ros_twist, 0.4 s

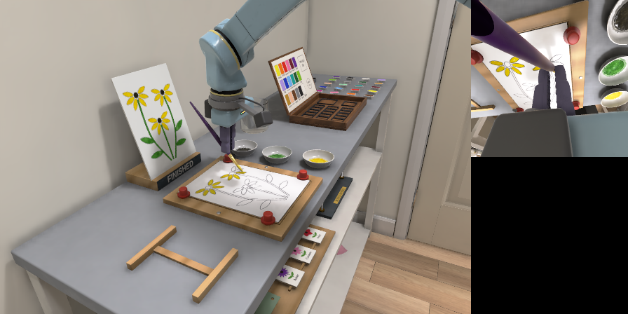R 657 133 72, 7 -1 -100, 1 -100 1, 7. Camera 304 664 355, 48 -76 -44, -86 -51 -5

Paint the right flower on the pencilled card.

twist: {linear: {x: 0.039, y: -0.005, z: 0.002}, angular: {x: 0.00, y: 0.00, z: 0.00}}
gripper: {position: 0.000}
